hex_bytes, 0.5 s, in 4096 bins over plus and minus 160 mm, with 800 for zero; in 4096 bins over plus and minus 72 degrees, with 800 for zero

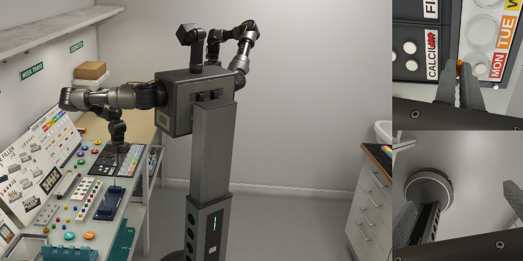R 132 644 2262, 0 100 0, 82 0 58, 110. L -373 974 1711, 0 100 1, 98 0 -21, 7. Base. Camera 1932, 2 41 91, 100 -5 0

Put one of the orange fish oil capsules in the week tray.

80080080080080080000078D8DD8637FE7FB733F0E800800800
